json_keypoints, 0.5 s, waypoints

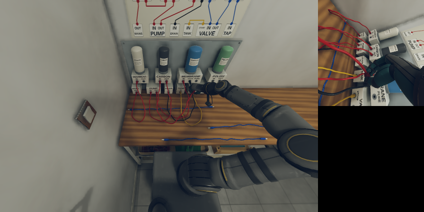R 508 -66 1049, 44 -10 -89, 56 81 18, 9, tips 11 29 104, 19 51 105, 6 50 105. Base. Head 0 52. Camera 14 158 1538, 61 0 -79, 0 -100 0
{"arm": {"points": [455.5, -54.0, 1156.6, 499.7, -77.8, 1046.7, 516.0, -54.6, 1052.0], "thumb": [11.0, 29.1, 103.6], "index": [19.4, 51.1, 105.1], "middle": [5.8, 49.9, 104.9]}, "base": [0.0, 0.0, 0.000], "head": [-0.001, 0.909]}

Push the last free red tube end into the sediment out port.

{"arm": {"points": [485.5, 67.5, 1147.6, 536.6, 57.8, 1039.0, 543.9, 76.0, 1042.6], "thumb": [13.1, 42.2, 99.7], "index": [18.4, 42.9, 102.8], "middle": [5.1, 43.9, 102.0]}}
